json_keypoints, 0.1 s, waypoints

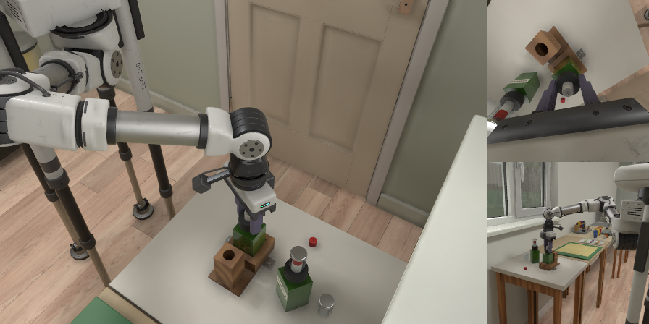R 706 35 123, 0 0 -100, -97 23 0, 41. Base. Camera 1055 -293 780, -51 47 -72, 68 73 -1
{"arm": {"points": [706.2, 34.3, 243.0, 735.4, 27.6, 122.9, 676.4, 41.9, 123.1]}, "base": [0.0, 0.0, 0.000]}

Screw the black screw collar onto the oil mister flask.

{"arm": {"points": [706.2, 34.7, 243.0, 740.5, 27.3, 123.1, 672.8, 43.7, 122.9]}, "base": [0.5, 0.5, 0.000]}
